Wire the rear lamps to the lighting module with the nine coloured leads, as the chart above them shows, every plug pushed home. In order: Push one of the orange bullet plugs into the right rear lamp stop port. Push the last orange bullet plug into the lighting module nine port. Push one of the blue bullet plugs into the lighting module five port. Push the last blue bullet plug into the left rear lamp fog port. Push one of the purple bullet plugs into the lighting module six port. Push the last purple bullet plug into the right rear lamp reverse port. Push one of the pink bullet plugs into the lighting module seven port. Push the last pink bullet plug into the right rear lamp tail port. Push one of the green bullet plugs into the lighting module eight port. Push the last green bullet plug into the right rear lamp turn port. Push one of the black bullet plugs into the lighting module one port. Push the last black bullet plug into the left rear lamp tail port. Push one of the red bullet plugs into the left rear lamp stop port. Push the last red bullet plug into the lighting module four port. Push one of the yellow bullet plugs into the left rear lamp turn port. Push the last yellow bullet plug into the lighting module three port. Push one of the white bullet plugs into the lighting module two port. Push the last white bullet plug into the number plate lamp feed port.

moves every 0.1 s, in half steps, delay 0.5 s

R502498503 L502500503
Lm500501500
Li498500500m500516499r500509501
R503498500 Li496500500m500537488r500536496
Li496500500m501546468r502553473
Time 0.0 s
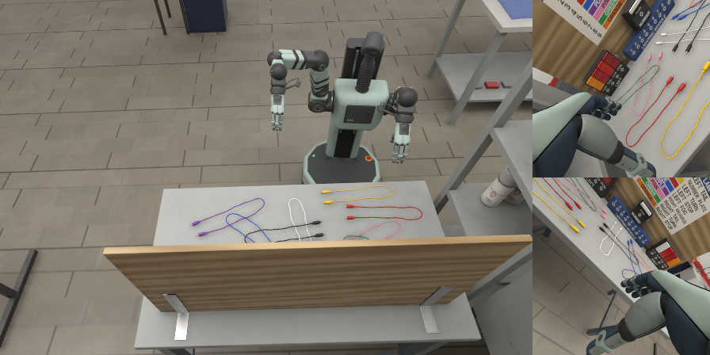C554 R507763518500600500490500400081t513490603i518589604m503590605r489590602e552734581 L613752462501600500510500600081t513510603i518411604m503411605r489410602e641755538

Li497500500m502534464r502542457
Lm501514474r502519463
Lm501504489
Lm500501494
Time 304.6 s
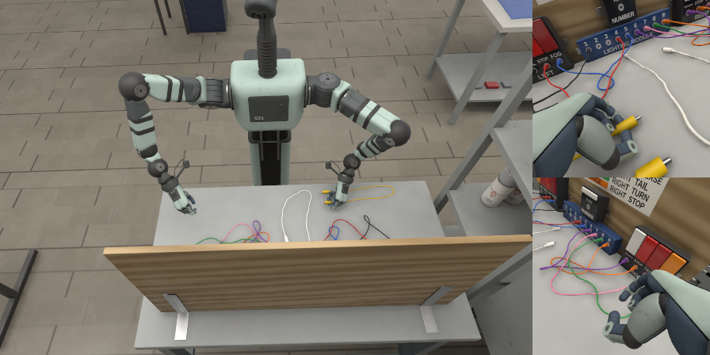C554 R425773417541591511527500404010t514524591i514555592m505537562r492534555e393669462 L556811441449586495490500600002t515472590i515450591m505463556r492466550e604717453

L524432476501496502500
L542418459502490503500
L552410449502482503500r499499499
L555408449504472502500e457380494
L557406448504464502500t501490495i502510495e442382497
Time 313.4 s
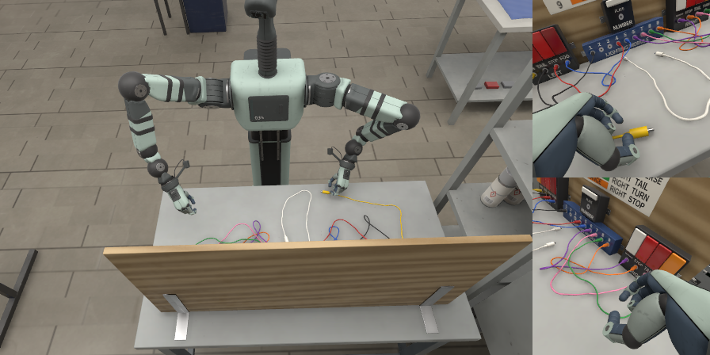C554 R425773417541591511527500404010t514524591i514555592m505537562r492534555e393669462 L558805454448585495491500600010t514476590i514444591m505464563r492466555e615714469

L492510499499520498500t500499500i500501500m500500499r499500500
L493508500500520500500t500499500i500502500
L494508499500520500500t500502501i500499501m500500501r500500501
L493508497500520500500t500500499i500501500
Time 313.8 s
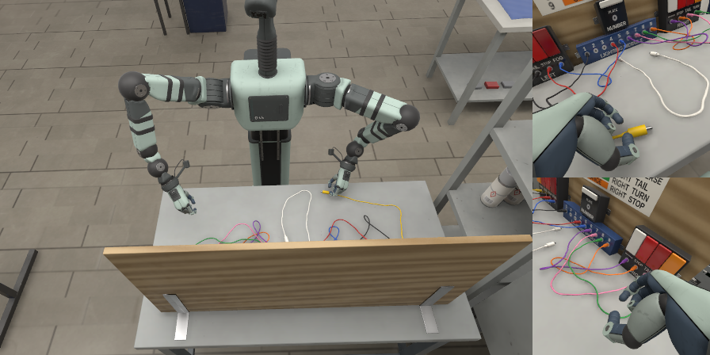C554 R425773417541591511527500404010t514524591i514555592m505537562r492534555e393669462 L558806454448585500500500600009t514476590i515445591m505464563r492466555e614713465

L492510499502518499500t500501500i500499500
L496508501t500500501
L500508503500504500500t500500501
L500510503
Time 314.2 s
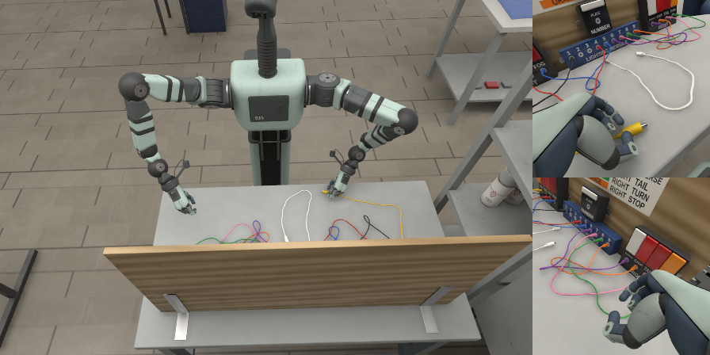C554 R425773417541591511527500404010t514524591i514555592m505537562r492534555e393669462 L556808454449586507515500599005t514474590i515448591m505464562r491466555e611712461

L500510503
L500510503
L498498501
L498498501
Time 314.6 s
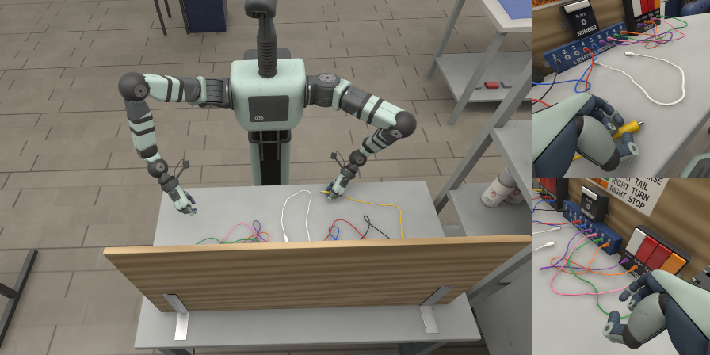C554 R425773417541591511527500404010t514524591i514555592m505537562r492534555e393669462 L555810453450586512523499597006t514474591i515447591m505464562r492466556e609712458

hold
hold
hold
Lm500499501
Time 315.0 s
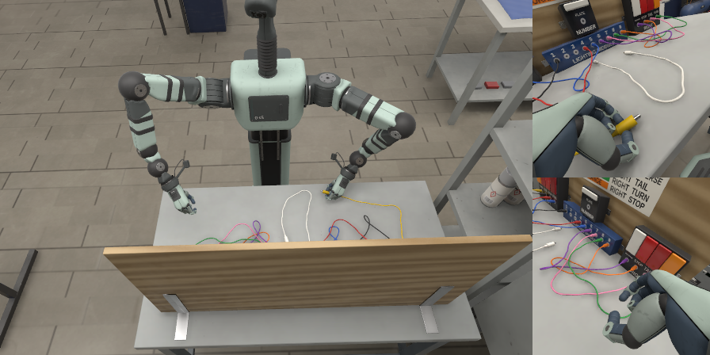C554 R425773417541591511527500404010t514524591i514555592m505537562r492534555e393669462 L555811453449585512523500597006t515474590i515447591m505464562r492466556e609714458

hold
Lt500498500i500502501
L501498502t500496500i500504501
Lt500496500i501505500
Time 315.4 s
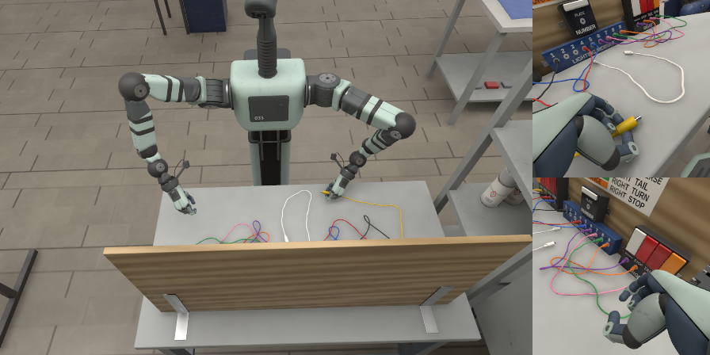C554 R425773417541591511527500404010t514524591i514555592m505537562r492534555e393669462 L555811453450586512523500597006t515474591i515447591m505464562r492466556e609714458

L500498503t500500499i500501499
Lt500496497i501505496m500501498r500500499
Lt501491494i502509494m500500497r500500497
Lt501488494i502511494m500500497
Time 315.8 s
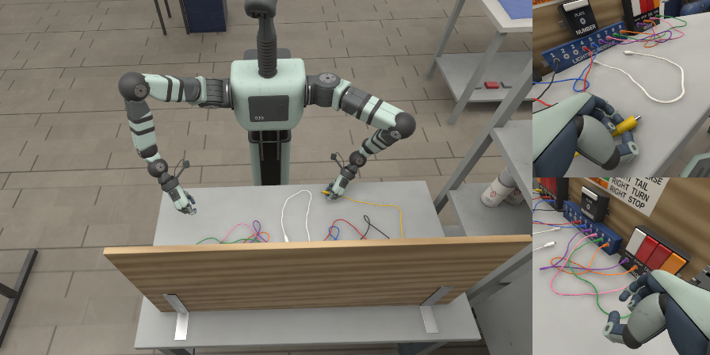C554 R425773417541591511527500404010t514524591i514555592m505537562r492534555e393669462 L555811453450586512523500597004t515473591i515448592m505463563r492466556e609713458

Lt501489495m500500497r500500498
Lm500500497r500500498
Lr500500498
Lm500500497r500500498
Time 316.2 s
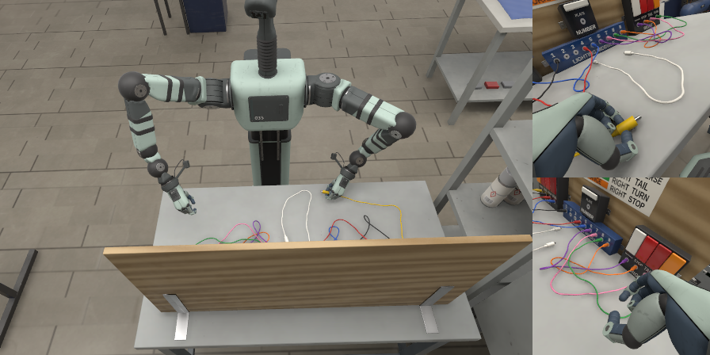C554 R425773417541591511527500404010t514524591i514555592m505537562r492534555e393669462 L555811453450586512523500597003t515472590i515450591m505463562r492466555e609713458

Lr500500498
hold
L503492500t503486492i503513492m500500498r500500498
L508468494t503483491i503516491r500499498
L521446481500498500500t503483490m500499498
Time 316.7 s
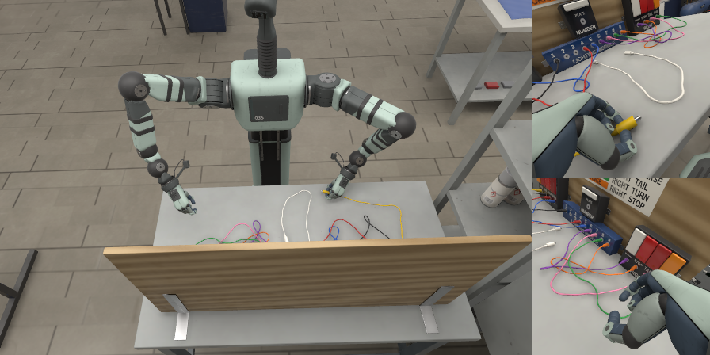C554 R425773417541591511527500404010t514524591i514555592m505537562r492534555e393669462 L555811453450586512523500597002t514471590i515450591m506463556r492466551e609713458

L536430458500492500500r500499499
L547424438503482500500i503516490r500499499
L539418424506472501500
L525418417508462501500r500499499
L505420413508456501500
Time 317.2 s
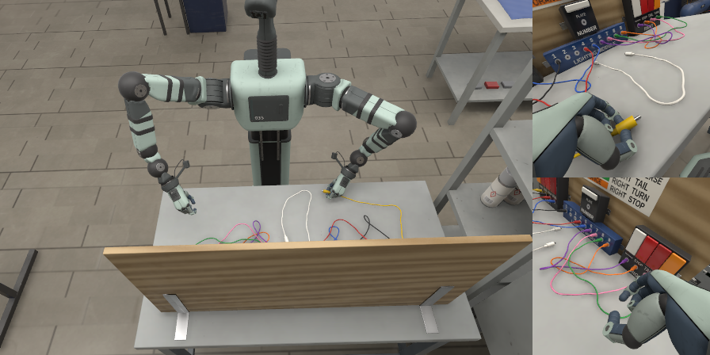C554 R425773417541591511527500404010t514523591i514555592m505537562r492534555e393669462 L556807452450586512523500597001t515471589i516451591m506463554r492465548e608707457

L490422412510450503500
L472424412510448503500
L462430414511446505500
L453442418511444505500e362422484
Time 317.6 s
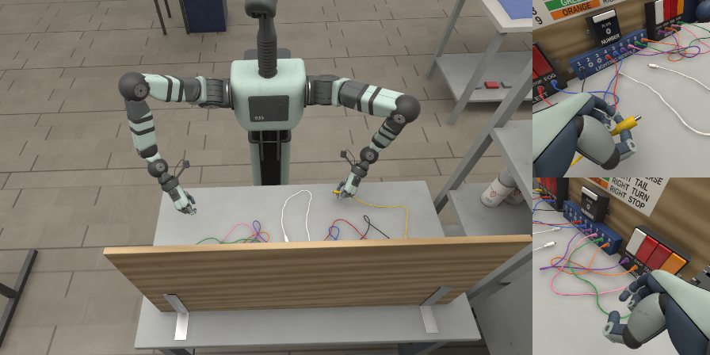C554 R425773417541591511527500404010t514523591i514555592m505537562r492534555e393669462 L565791438448585506508497600001t515470589i515451591m506462553r492464547e602685455

L450454422509444506500e375436500
L450472428509442506500e390460499
L453490433509440509500e397484489
L459512448507436510500e391510474
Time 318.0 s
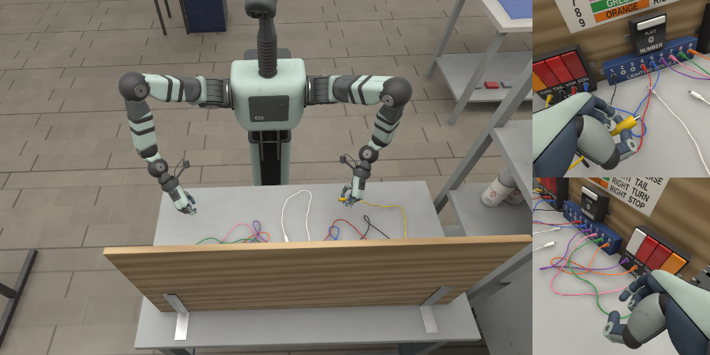C554 R425773417541591511527500404010t514523591i514555592m505537562r492534555e393669462 L562775419447585493472490596001t515470589i515451591m506462553r492464547e582666451

L464536466507432510500e384534464
L473556475505430511500e391556456
L480570475504428512500e415574452
L486580459502430513500e461588444
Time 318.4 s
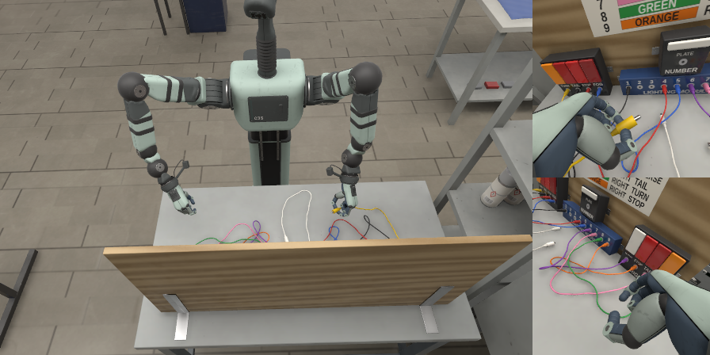C554 R425773417541591511527500404010t514523591i514555592m505537562r492534555e393669462 L552767402450583478438483577001t515470589i515451591m506462553r492464547e558657450

L490586436501434512500e487602443
L494584426500444510500
L493578424500458507500
L496564435501476504500
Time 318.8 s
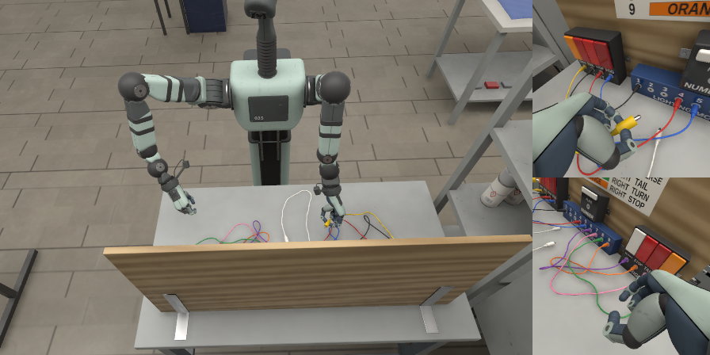C554 R425773417541591511527500404010t514524591i514555592m505537562r492534555e393669462 L544775393458581459412475540001t515470589i515451591m506462553r492464547e538666442

L500552451498490501500
L503530473
L501512492
hold
